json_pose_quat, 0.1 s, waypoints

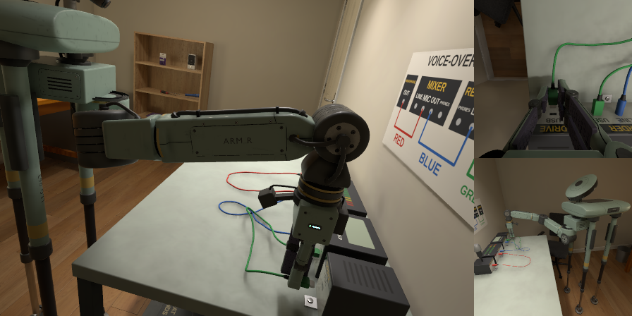R 696 -422 56, 0 1 -100, 26 97 1, 16. Base. Camera 533 -769 381, 10 93 -36, 99 -5 14
{"arm": {"position": [0.696, -0.422, 0.056], "rotation": [0.002, -0.130, -0.991, -0.003], "gripper": 0.016}, "base": [0.000, 0.000, 0.000]}

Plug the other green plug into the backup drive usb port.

{"arm": {"position": [0.699, -0.421, 0.057], "rotation": [-0.001, -0.123, -0.992, -0.002], "gripper": 0.000}, "base": [-0.001, 0.000, 0.000]}
